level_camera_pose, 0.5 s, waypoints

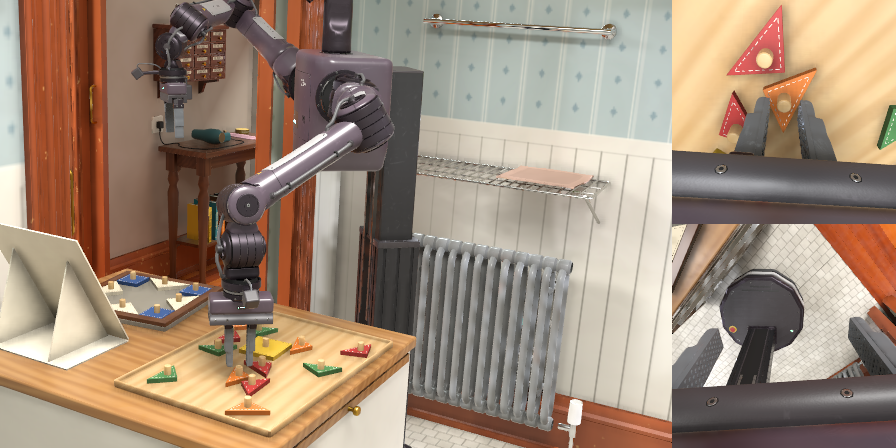R -391 344 2187, 4 100 -2, -36 4 93, 110. L -142 635 1452, 0 100 0, -98 0 -20, 24. Base. Camera 682, 1 25 97, 100 -5 0
R402586797504600498464504593110 L465659613500600500402500480024 B500500500

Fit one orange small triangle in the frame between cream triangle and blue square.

L465663613
